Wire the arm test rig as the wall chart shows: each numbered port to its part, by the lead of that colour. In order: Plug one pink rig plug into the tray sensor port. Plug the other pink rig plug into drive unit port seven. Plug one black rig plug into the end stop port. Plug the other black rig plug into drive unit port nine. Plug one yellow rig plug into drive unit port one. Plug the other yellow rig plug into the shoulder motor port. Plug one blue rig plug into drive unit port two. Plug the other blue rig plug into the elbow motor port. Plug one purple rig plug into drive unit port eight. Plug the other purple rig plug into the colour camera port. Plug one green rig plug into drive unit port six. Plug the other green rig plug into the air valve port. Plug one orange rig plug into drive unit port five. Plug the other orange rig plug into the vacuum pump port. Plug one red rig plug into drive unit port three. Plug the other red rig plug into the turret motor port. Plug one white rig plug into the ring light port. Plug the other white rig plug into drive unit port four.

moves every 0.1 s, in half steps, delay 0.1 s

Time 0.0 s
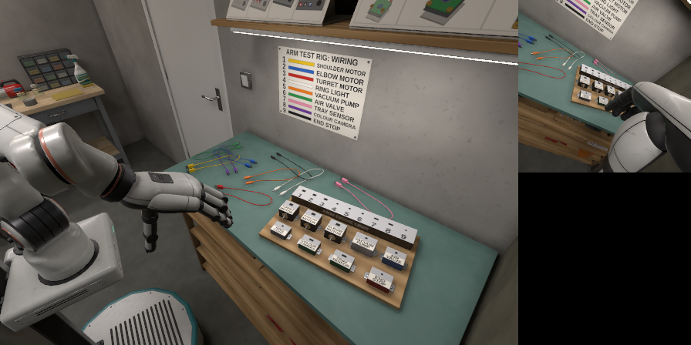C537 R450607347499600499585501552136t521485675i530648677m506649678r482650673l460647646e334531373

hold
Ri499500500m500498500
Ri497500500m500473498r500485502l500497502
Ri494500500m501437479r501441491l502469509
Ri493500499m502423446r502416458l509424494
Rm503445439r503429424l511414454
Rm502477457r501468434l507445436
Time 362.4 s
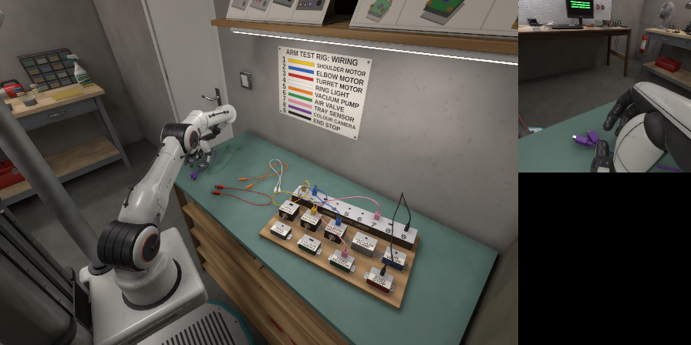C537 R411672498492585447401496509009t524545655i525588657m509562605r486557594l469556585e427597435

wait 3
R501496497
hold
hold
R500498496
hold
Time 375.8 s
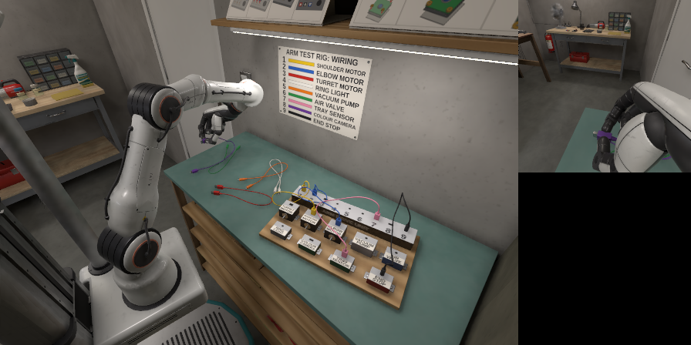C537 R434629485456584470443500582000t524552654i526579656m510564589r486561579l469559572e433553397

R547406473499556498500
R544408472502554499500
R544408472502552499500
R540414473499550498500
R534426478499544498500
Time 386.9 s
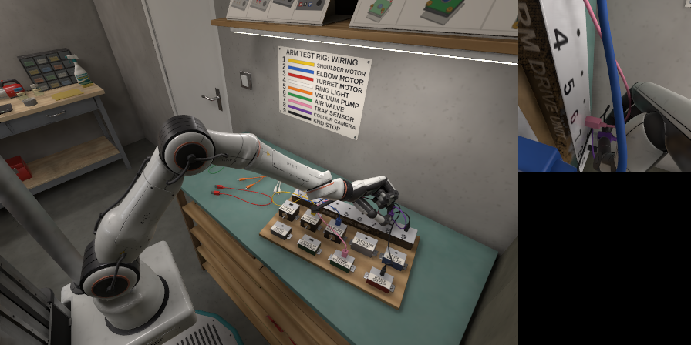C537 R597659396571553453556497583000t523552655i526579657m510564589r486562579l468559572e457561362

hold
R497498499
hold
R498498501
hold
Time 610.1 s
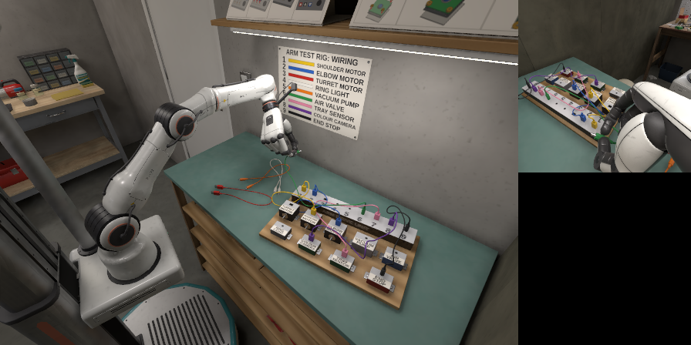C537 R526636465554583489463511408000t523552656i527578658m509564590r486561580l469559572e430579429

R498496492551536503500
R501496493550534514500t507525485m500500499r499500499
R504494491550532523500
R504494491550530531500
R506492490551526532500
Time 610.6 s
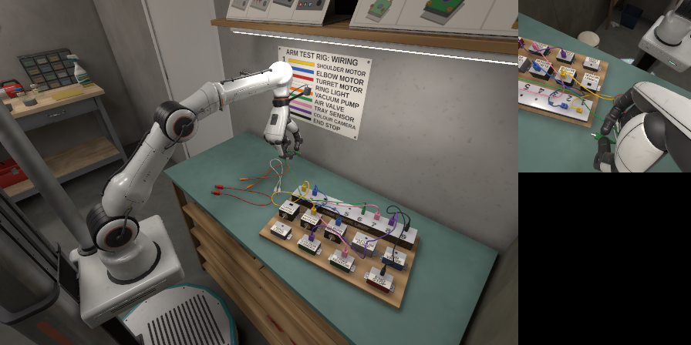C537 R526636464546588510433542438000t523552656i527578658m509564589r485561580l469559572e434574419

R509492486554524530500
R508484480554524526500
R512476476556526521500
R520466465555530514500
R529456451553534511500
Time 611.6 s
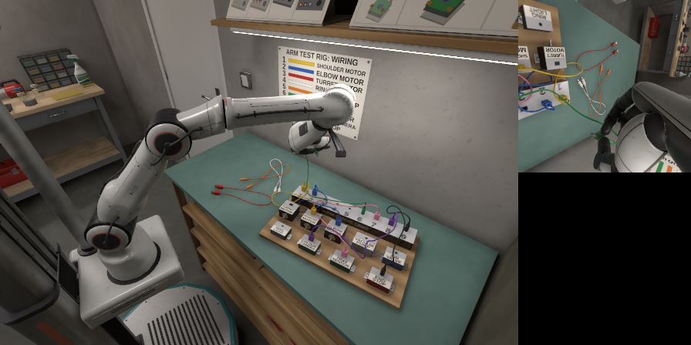C537 R543622443545568558410532531000t523552656i527578658m509564589r485561580l468559572e441567386

R563498409546538519500
R562502407541542515500t508525484i503480487
R564500402531544508500
R566500398522544500500
R568500397514542493500
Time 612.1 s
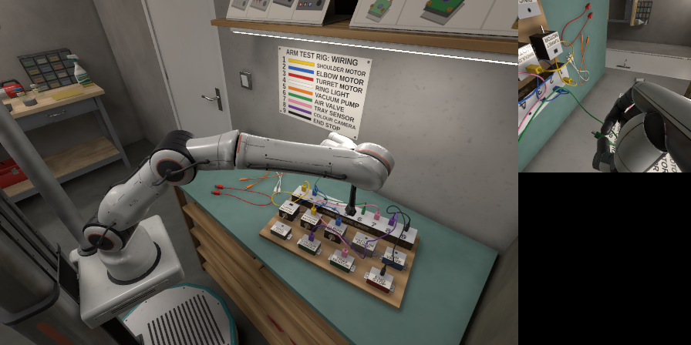C537 R562621417558555560427502569000t525552656i527578658m509564589r485561580l468559572e448573370

R568502397512538485500
R570506396514534479500
R569516394514528479500
R565524396510524481500
R557542401505520493500
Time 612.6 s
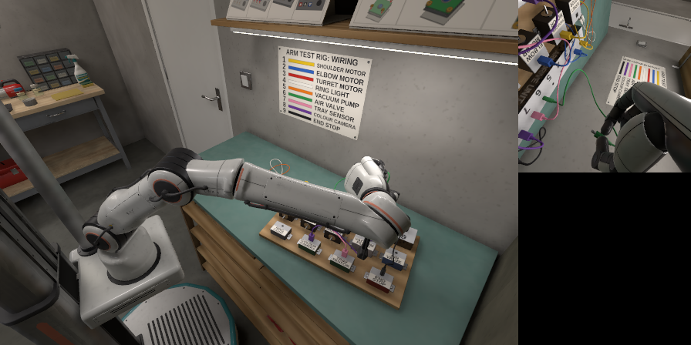C537 R583623389579539546450499587000t526552656i527578658m509564589r485561580l468559572e450578359

R545556413499518507500
R533566433494516514500
R522570450493514517500
R510568472496510513500
R502560487
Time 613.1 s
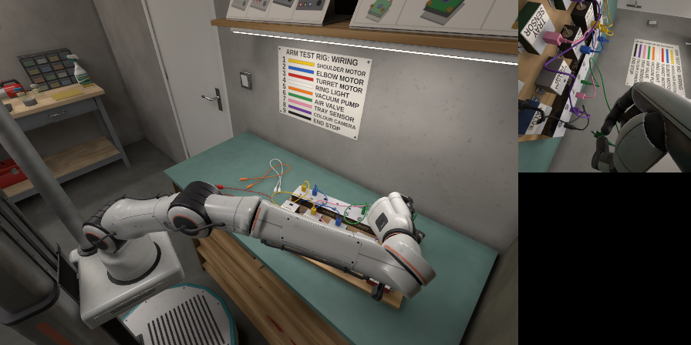C537 R593640369580549535463496593000t526552656i527578658m509564589r485561580l468559572e458594350

R500544496498502501500t504525485i504481488
R496532497t504523487i503483490
R497516499t503519489i503487493m500501499r500501498l500501499
Rt502514492i502491496m500501498
Ri502491495m500501499r500501499
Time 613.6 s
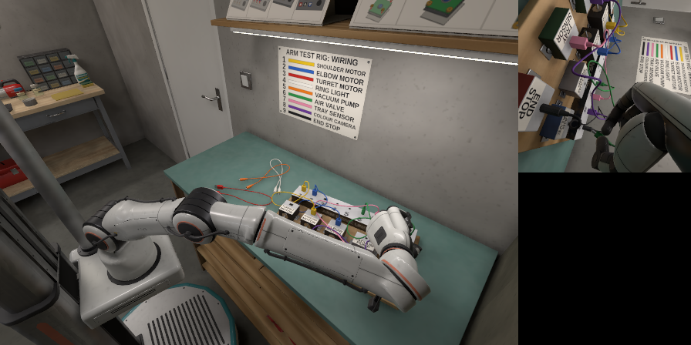C537 R593650368580550533464496593000t526552656i526578658m509564588r485561579l468560572e460598349

R496498502i501490494
Rm500500501
Rl501499501
R498502501498498496500
R498510501499496494500
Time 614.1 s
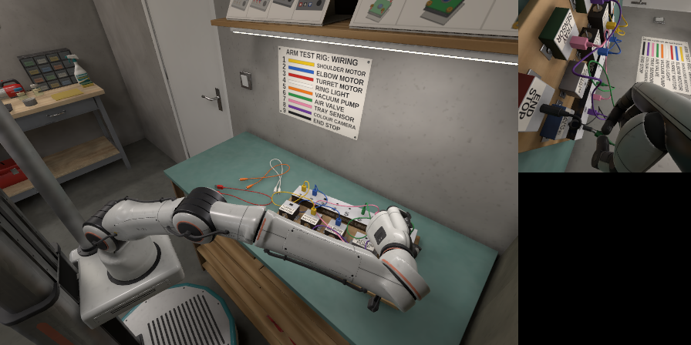C537 R593650368580550533464496593000t527553655i526580659m509565588r485562579l468560572e460598350

R498518501497494490500
R497524499498492488500t500512494i502488493m500499501
R497524499498490488500
R497522499496492488500t501514493i503486492
R498516501498494492500t500512494i502488493
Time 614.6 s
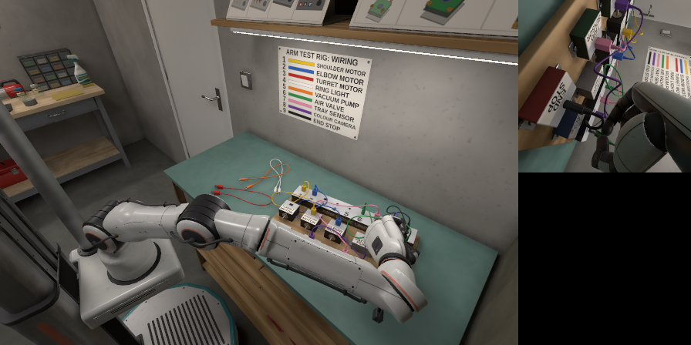C537 R594656368582543538457503590000t527553655i526580659m509564589r485562579l468559572e461603348

R498512501499496494500
R497508499
R496508500
R496512502t499511495
R496512502
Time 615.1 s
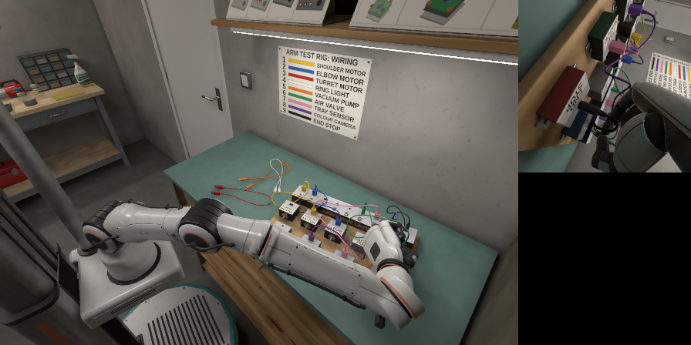C537 R594660368583540540455505589000t527553655i526580659m509564589r485562579l468559572e462605348

R493506504
R489500506
R488496506
R488498508
R488496508i503487492
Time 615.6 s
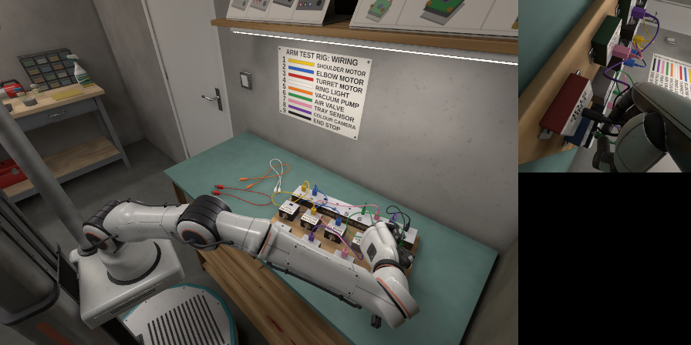C537 R592661369583540540455505589000t525553655i526580659m509564589r485562579l468559572e461603348

R488498508t501512494
R486498507t501513494i503486492
R486498507t501512495i502488493
hold
Rt501512494
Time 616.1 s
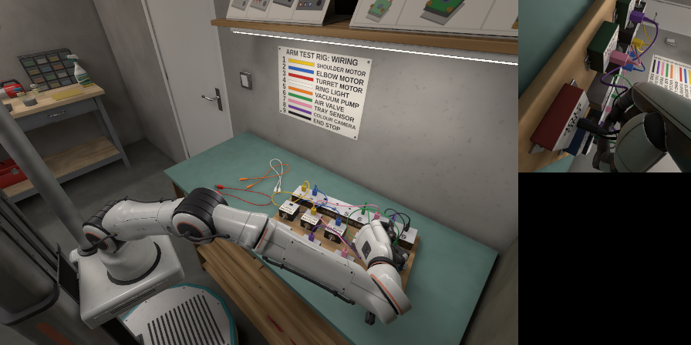C537 R589661371583540540455505589000t525553656i526579659m509564589r485562579l468559572e460598349

R502496499
R504496495
R508496494
R508498494
R508498494
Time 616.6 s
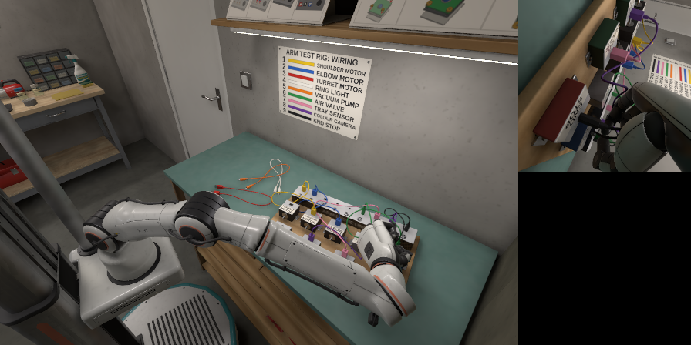C537 R591661370582540540454505589000t525553656i526579659m509564589r485562579l468559572e461601349

R509496491
hold
hold
hold
hold
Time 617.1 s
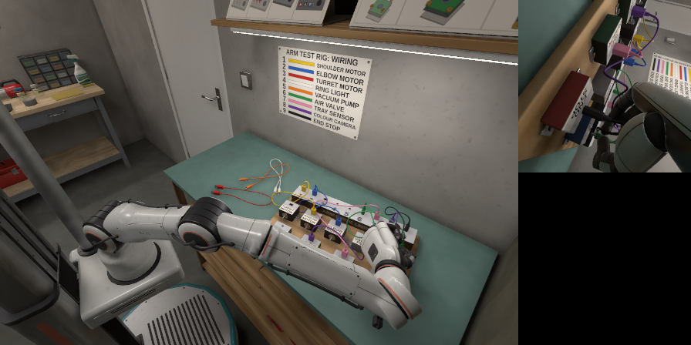C537 R593661369583540540455505589000t525553656i526579659m509564589r485562579l468559572e462604348

hold
hold
R498496501
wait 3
R495498503t501510495i502490494
R491498505t501508496
R491498505i501491495
R493500504t501507496i501492495
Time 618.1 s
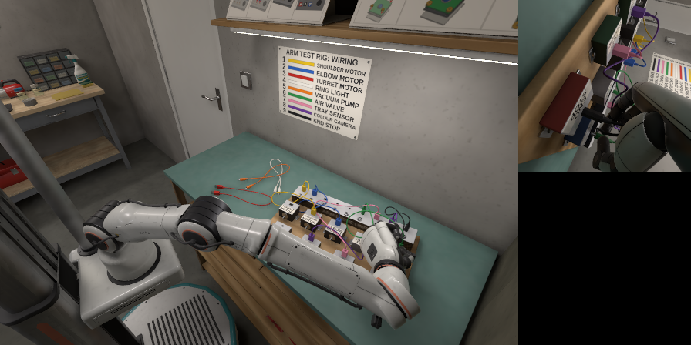C537 R592661369583540540455505589000t525553656i526579658m509564589r485562579l468559572e461603348

R495502503t500507496i501493496
R496502502
R496502502t500507497r500499500
R496504502r500499501
R497502499m500500501l501500501
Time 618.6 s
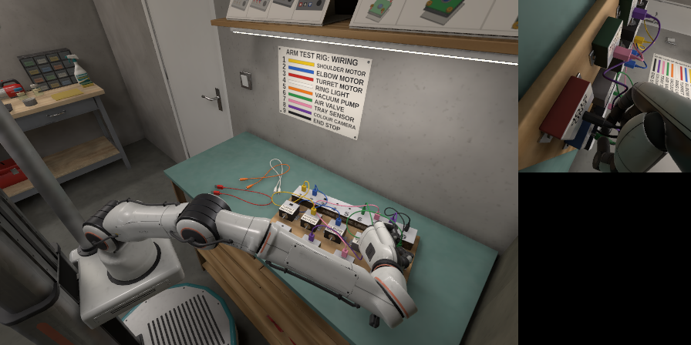C537 R592662370583540540455505589000t524552656i526579658m509564589r485562579l468559572e461602349

R496502497r500500501
R496502497
R495502496m500500501l501500501
R495500496t502508496i501493496l501500500
R495500494i501492496m500500499
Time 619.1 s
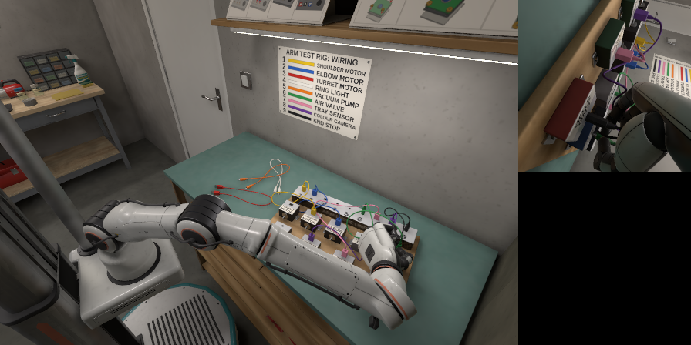C537 R591663369583540540455505589000t523552656i526579658m509564590r486561580l469559573e461603348

Rt502509495i501491495r500500499
Rt502510495i502490495
Rt502511495
hold
hold
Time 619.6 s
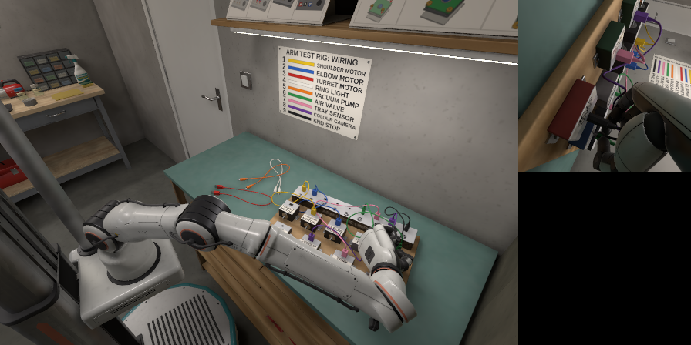C537 R591663369583540540455505589000t524552656i526579658m509564589r486561580l469559573e461603348

R496500500i502489494
hold
R496502500
R496502500
R496504500
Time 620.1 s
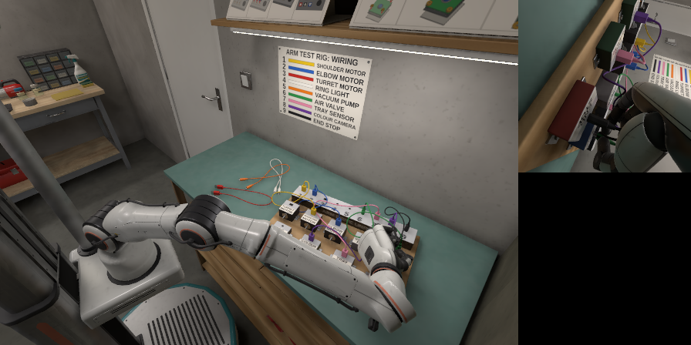C537 R591663369583540540455505589000t524552656i526579658m509564589r486561580l469559573e461602348

hold
R498504501
hold
R498502501
hold
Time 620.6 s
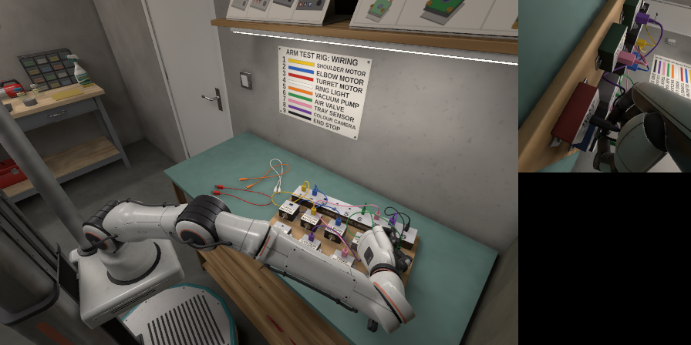C537 R591664368583540540455505589000t524552656i526579658m509564589r486561580l469559573e461603348

hold
hold
hold
R497480499
R497460499
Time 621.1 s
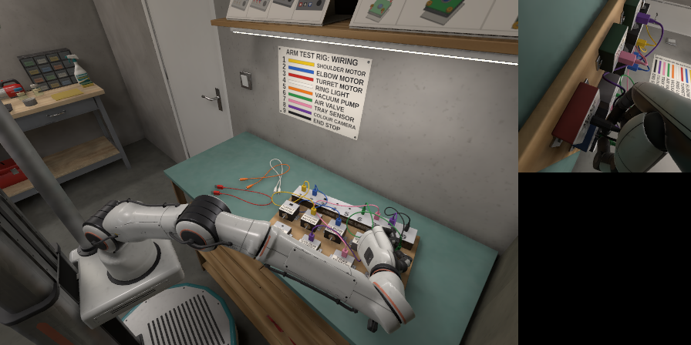C537 R591664368583540540455505589000t524552656i526579658m509564589r486561580l469559573e461603348

R495436498
R487424493499498503500t501509496i502492496
R468420469497498508500t501508496i501493496l500501499
R447426446498500514500t501507497i501494497
R429436429497498515500t501508496i501493496
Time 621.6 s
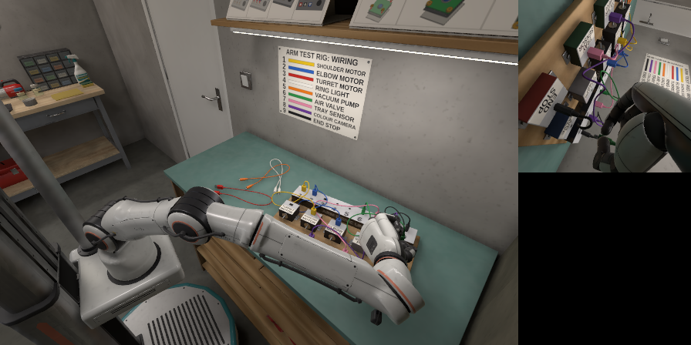C537 R588649365581543540454505589000t524552656i526579658m509564589r486561580l469559572e457595347

R422450419494496514500i501492496l501500500
R416470413487496514500t502510495i502491495
R415488415477492512500
R427508430464484510500t502511494i502490494
R442524445451478510500
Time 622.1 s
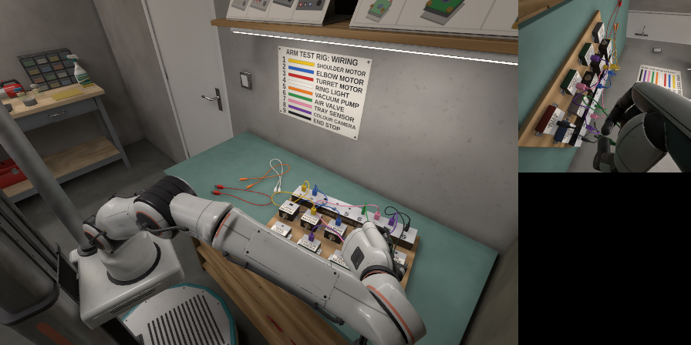C537 R566639343575555536452509587000t524552656i526578658m509564589r486561579l469560572e446582341

R460536462444476513500
R473540478444476518500i502490495
R481540485444474522500
R483538489446474526500
R487532493446474526500
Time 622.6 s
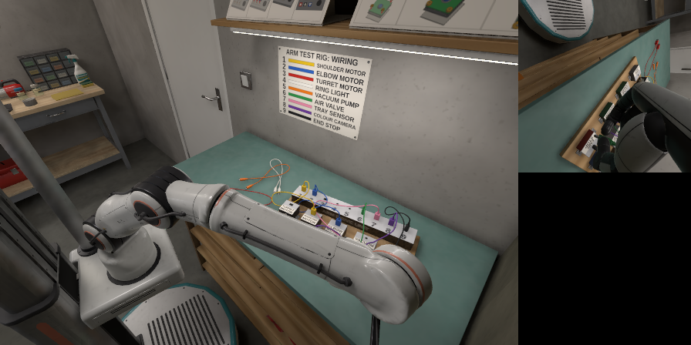C537 R555649331562576520432539562000t524552656i526578658m509564589r486561579l469560572e447580346

R492526497446474526500
R496516505445476524500
R497512508443476521500
R498506510443476516500
R497504508444474513500
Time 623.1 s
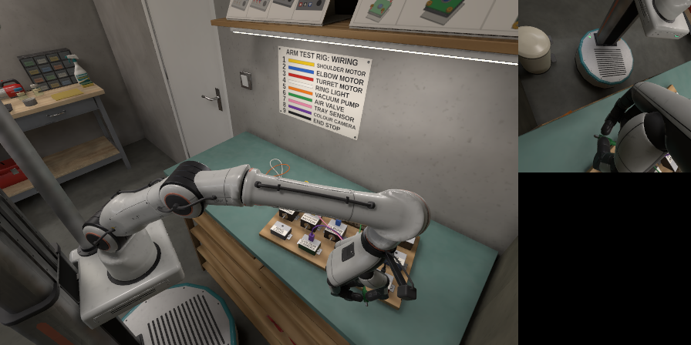C537 R553655328543590490413544521000t524552656i526578658m509564589r486561579l469560572e455585358

R496502509447472514500
R497502508451468519500
R499502507457464527500
R500500504467462533500
R501500502479462538500
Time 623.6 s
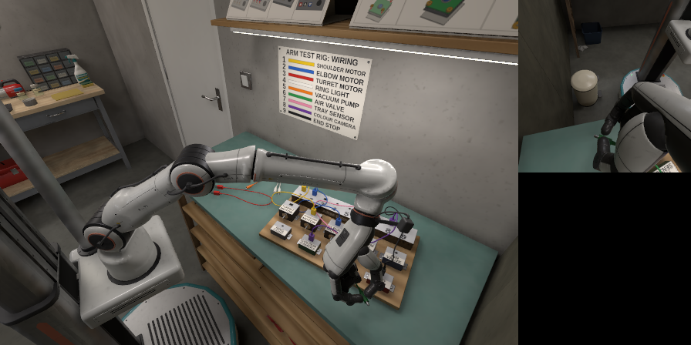C537 R553656329537585462408529475000t524552656i526578658m509564589r486561579l469560572e457584372

R503506501487464540500
R503532501494472532500
R500558500498482522500
R498566501498492510500
R498556501t501509496i501492496
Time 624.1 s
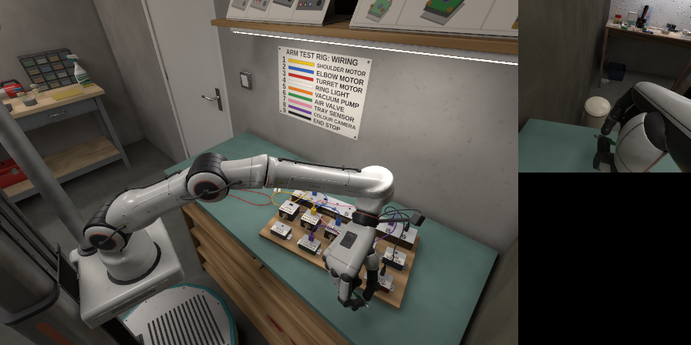C537 R553662329522590462415498447000t524552656i526578658m509564589r486561579l469560572e462593375

R496540502t501509495
R496528502t502510495i502491495
R498512501500500500500t501507497i501494497
hold
hold
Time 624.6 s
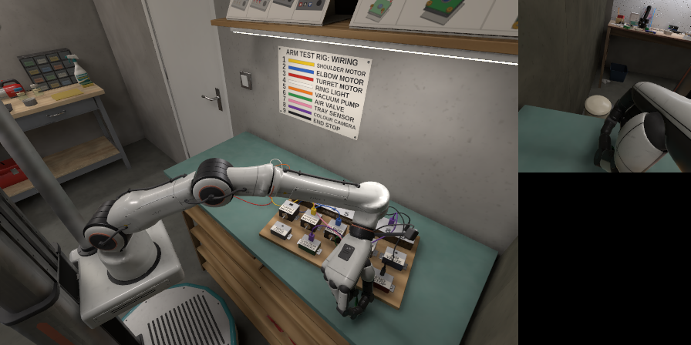C537 R553673329521590461416497447000t525557653i527574655m509564589r486561579l469560572e464597376

Ri501494497
hold
hold
Rt501503499i501497499m500501497r499502497l500501498
Rt500499500i500500501m500501499r500501499l501500500
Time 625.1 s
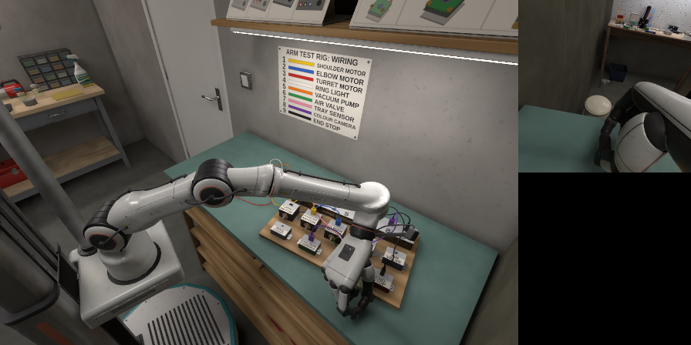C537 R553673329521590461416497447000t524558654i527574656m509564589r486561579l469560572e464597376

Ri500501500m500499503r500499502l501499503
Ri500500499m500498506r500498505l501498505
Rt500501499i500499499m500499506r500498505l501498505
Rt501504498i501496498m500500505r500498504
Rt501507497i501493497m500500501r500499501l501500501
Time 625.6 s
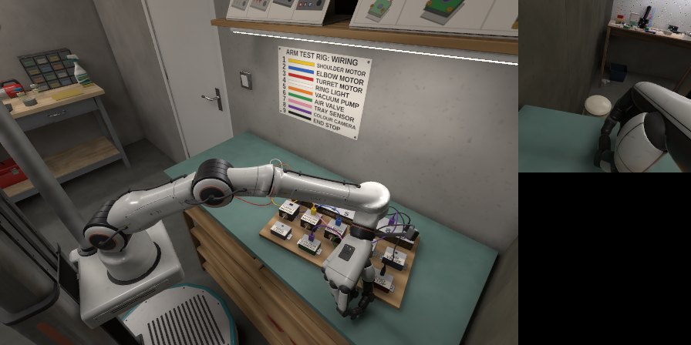C537 R553673329521590461416497447000t524556654i527575656m509563593r486560583l469558575e464597376

Rt501505498i501495498m500500496r500501496l500501497
R498488501t500501500i500500501m500500496r500501496e500492500
R498474501t500499500i500501500m500500499r500501498l500500499e500478500
R498460501m500500503r500500502l501499502e500464500
R496450500t500500499m500500504r500499503l501499503e500456500
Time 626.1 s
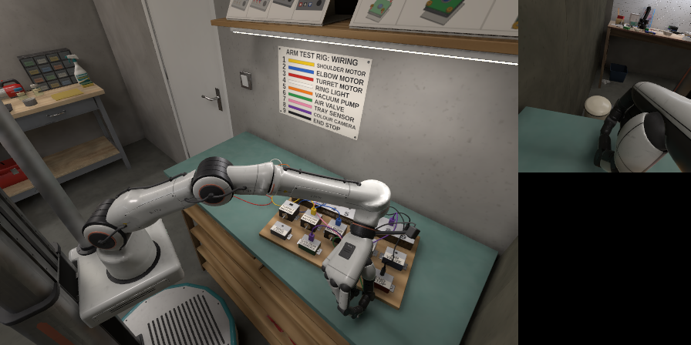C537 R553671329521590461416497447000t524557654i527575657m510563591r486560581l469558574e464595376

R497444499t500502499i500498499m499500504r500499504l501499503e498454501
R497448499t501506498i501495498m500500501r500500501l501500501e500458500
R498454501t501508497i501493496m500500498r500501498l500501498e500460500
R496458502t501503499i501497499m500500496r499501496l501501497e500460500
R496460502t500499500i499500500m500500496l500501497e501462502
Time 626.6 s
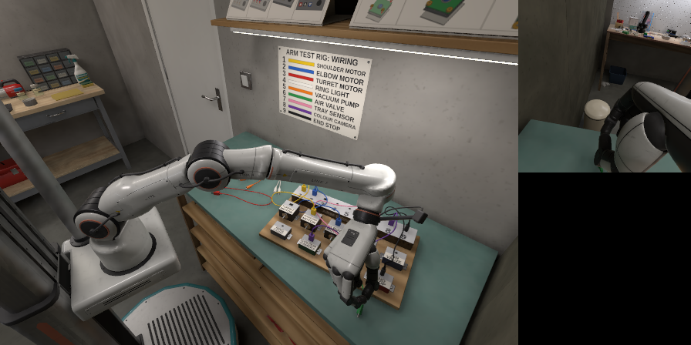C537 R553657329521590462416497446000t524558653i527574656m509563595r486559584l469558576e464582376

R497458499i500501500m500500499r500500499l501500500e500462500
R497464499m500500502r500500502l500499502e502464499
R497476499m500500504r500499503l501499503e503472501
Rt501503499i501496499m500500504r500499503
Rt501506497i501493497m500500501r500500501l501500500
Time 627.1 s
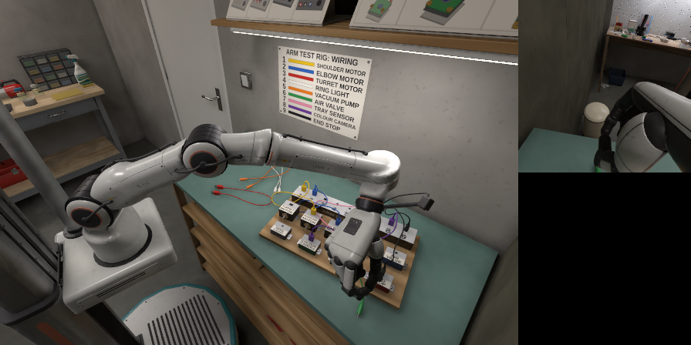C537 R553648329521590461416497447000t524556654i527576656m509562594r486559584l469557576e464572376

R496498502t501507497m500501497r500501497l500501498
Rt500503499i500498499m500500496l500501497
Rt500499500i500501500m500500496r500501496l500501497
Rm499500500r499500500l501500500
R495498503m500500503r500500502l501499502 B500499500
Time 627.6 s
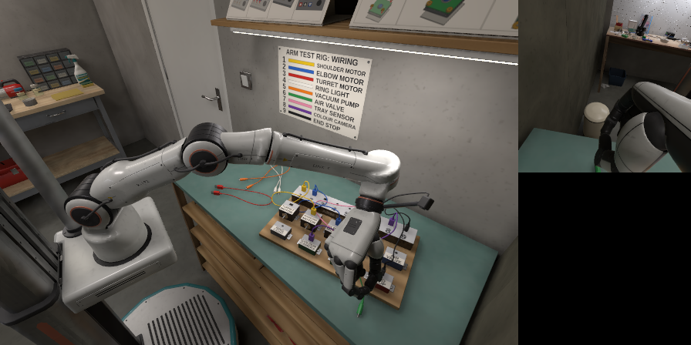C537 R553648329521590461416497447000t524557653i527575656m509563592r486560581l469558574e464572376

R494498505t501501499i500499499m500500505r500499504l501499503 B501497500
R492496506t501505498i501496498m500500503r500499502 B501495500
R491496509t501507497i501494496m500500499r500500499l500501499 B501494500
R487496509t501505499i501495498m500500496r500501496l500501497 B501493500
R484496513t500499501i500500501 B502492500
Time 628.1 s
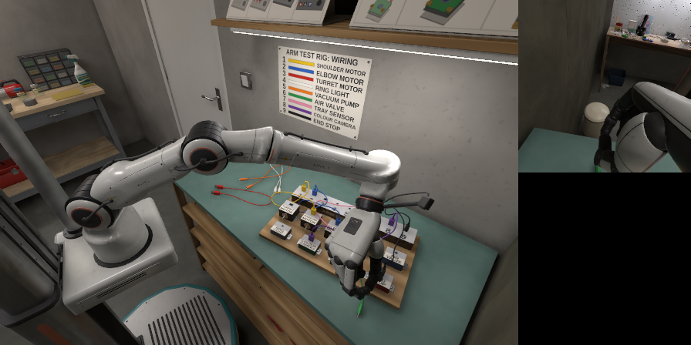C537 R553648329521590461416497446000t524558653i527574655m509563595r486559584l469558576e464570375

R483498515i500501501m500501498r500501499 B502490500
R484498517m500500502r500500502l501500502 B502489500
R480498517m500500503r500499503l501499503 B502488500
R479498520t500503499i500497498m500499504r500499503l501499503 B502487500
R480496522t501506497i501494496m500500501r499500500l501500501 B503486500
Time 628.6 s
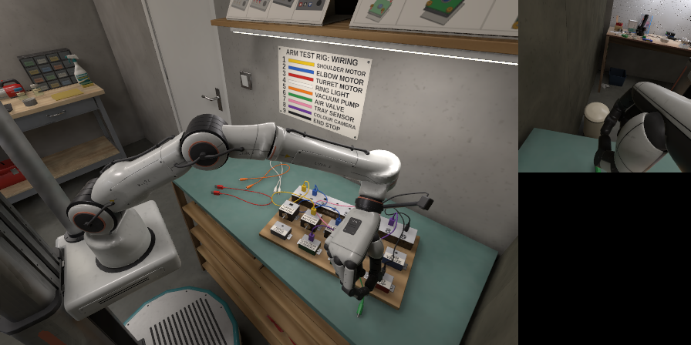C537 R553648329521590461416497446000t524556654i527576657m509563593r486560583l469558575e465565373

R477498521t501507497i501493496m500501497r499501498l500501498 B503485500
R477498521t500502499i500498499m500500496r500501496l500501497 B503485500
R476498524t500499500i500501500m500501496l500501497 B503485501
R477496525m500500501r500501500l501500500 B503484501
R476498524t500499500m500500503r500499503l501499502 B503484500
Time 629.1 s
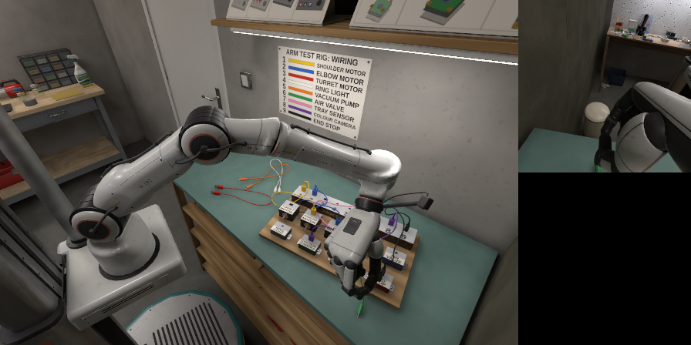C537 R553648329522590461416497446000t524557653i527575656m509563591r486560581l469559574e467559369

R475498522t501501500i500499500m500499505r500499504l501499504 B503484500
R474498525t501504498i501495498m500499502r500499502l501499502 B503484500
R476496524t501507497i501493497m500500499r500501499l500500499 B503484500
R478498523t501505498i501495498m500500496r500501496l500501497 B503484500
R479498520t500499500i499501500m500500496l500501497 B502485500
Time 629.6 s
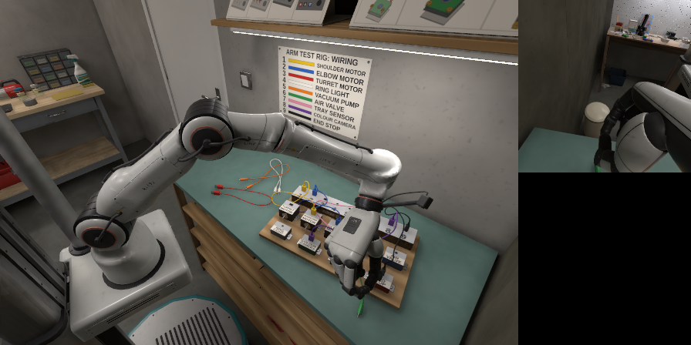C537 R553648329522590461416497446000t524558653i528574655m509562594r486559584l470557576e470554365

R477498521t500499501m500501498l501501499 B502486500
R479498520m500500502r499500502l501500502 B502487500
R482498518m500500504r499499503l501499503 B502488500
R483498515t501503499i501497499m500499504r500499503 B502489500
R483498515t501506497i501494497m500500501r500500501 B502490500
